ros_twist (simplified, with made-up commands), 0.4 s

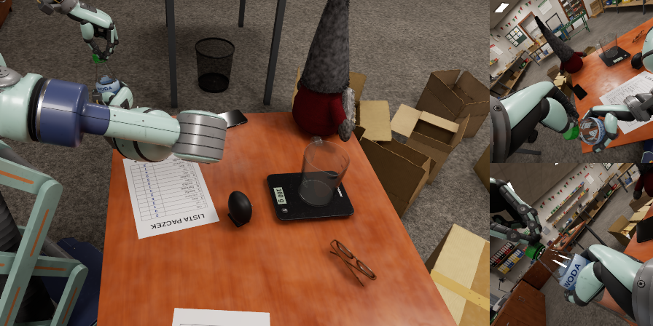R 419 -12 190, 9 98 -17, 100 -9 -2, 21, tips 12 27 123, 20 68 124, 5 59 123, -13 62 120. L 422 -35 303, 0 0 -100, -85 53 0, 0, tips 16 -42 123, 24 -52 125, 6 -54 125, -10 -43 57. Camera -163 -846 866, 62 37 -70, 58 -81 9

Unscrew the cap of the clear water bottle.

right_twist: {linear: {x: 0.000, y: 0.000, z: 0.000}, angular: {x: 0.00, y: 0.00, z: 0.00}}
right_gripper: {position: 0.007}
right_thumb: {thumb_x: 0.004, thumb_y: 0.000, thumb_z: -0.001}
right_index: {index_x: 0.000, index_y: 0.000, index_z: 0.000}
right_middle: {middle_x: -0.002, middle_y: 0.002, middle_z: 0.001}
right_ring: {ring_x: 0.000, ring_y: 0.000, ring_z: 0.000}
left_twist: {linear: {x: -0.001, y: -0.001, z: 0.001}, angular: {x: 0.00, y: -0.01, z: 1.78}}
left_gripper: {position: 0.000}
left_thumb: {thumb_x: 0.000, thumb_y: -0.012, thumb_z: -0.004}
left_index: {index_x: -0.002, index_y: 0.010, index_z: -0.002}
left_middle: {middle_x: 0.000, middle_y: 0.006, middle_z: -0.002}
left_ring: {ring_x: 0.000, ring_y: 0.000, ring_z: -0.003}
